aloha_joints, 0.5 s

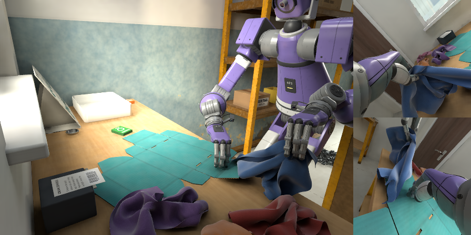R joints 58 15 -46 88 51 -44 -25, 523 90 756, 17 30 -94, 45 82 35, 0, tips 14 53 120, 23 47 124, 3 52 125, -13 51 122. L joints 22 48 -7 134 -2 -62 48, 494 290 882, 47 14 -87, -87 -8 -49, 0, tips 25 -44 123, 19 -56 127, 5 -38 120, -13 -47 122. Torso joints 385. Base. Camera 1036 560 1155, -53 -78 -33, -83 55 2
[0.384, 0.840, -0.129, 2.343, -0.027, -1.083, 0.833, 0.00, 0.025, -0.044, 0.123, 0.019, -0.056, 0.127, 0.005, -0.038, 0.120, -0.013, -0.047, 0.122, 1.016, 0.254, -0.801, 1.530, 0.895, -0.765, -0.438, 0.00, 0.014, 0.053, 0.120, 0.023, 0.047, 0.124, 0.003, 0.052, 0.125, -0.013, 0.051, 0.122, 0.385, 0.000, 0.000, 0.000]

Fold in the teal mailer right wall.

[0.240, 0.578, -0.109, 2.268, -0.619, -0.780, 0.987, 0.00, 0.019, -0.070, 0.109, 0.020, -0.033, 0.117, 0.005, -0.038, 0.120, -0.013, -0.047, 0.122, 1.010, 0.251, -0.815, 1.483, 0.891, -0.760, -0.461, 0.00, 0.019, 0.071, 0.110, 0.019, 0.033, 0.117, 0.005, 0.042, 0.121, -0.013, 0.051, 0.122, 0.384, 0.000, 0.000, 0.000]
